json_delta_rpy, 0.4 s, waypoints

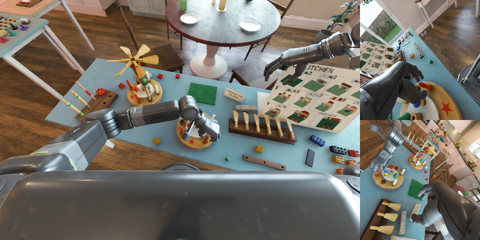R 432 -380 331, 0 0 -100, 42 91 0, 51, tips 15 14 124, 24 79 125, 6 80 125, -10 40 66, -21 39 60. L 273 -132 114, 0 -2 -100, 28 96 -2, 30, tips 15 -24 124, 23 -69 125, 6 -70 125, -10 -40 65, -21 -38 58. Base. Head 0 62. Camera 57 -3 704, 47 0 -89, 0 -100 0

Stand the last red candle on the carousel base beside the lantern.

{"right": {"position": {"x": 0.1, "y": -0.1, "z": -0.2}, "thumb": {"thumb_x": 0.3, "thumb_y": 0.2, "thumb_z": 0.0}, "index": {"index_x": 0.0, "index_y": -0.4, "index_z": 0.0}, "ring": {"ring_x": -0.1, "ring_y": 0.5, "ring_z": -0.6}, "little": {"little_x": 0.3, "little_y": 0.0, "little_z": 0.1}}, "left": {"position": {"x": -4.1, "y": -15.7, "z": 28.4}, "rotation": {"roll": 0.0, "pitch": 0.1, "yaw": 0.0}, "thumb": {"thumb_x": -0.1, "thumb_y": 0.8, "thumb_z": 0.0}, "index": {"index_x": 0.1, "index_y": -0.6, "index_z": 0.0}, "middle": {"middle_x": -0.1, "middle_y": 0.0, "middle_z": 0.0}, "ring": {"ring_x": 0.0, "ring_y": 0.0, "ring_z": 1.0}, "little": {"little_x": -0.1, "little_y": -0.2, "little_z": 1.6}}}
